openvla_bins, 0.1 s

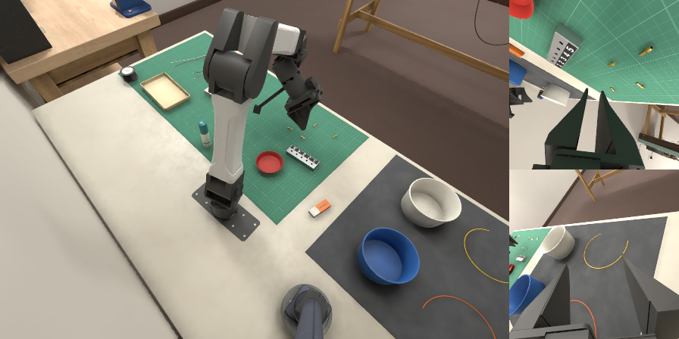R 575 251 448, 8 -57 82, 91 38 17, 75. L 143 -133 767, 58 71 40, 30 -65 70, 18. Camera 1453, 0 -55 -83

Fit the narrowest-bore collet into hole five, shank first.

128 128 128 128 128 128 255 128 129 133 137 144 139 60
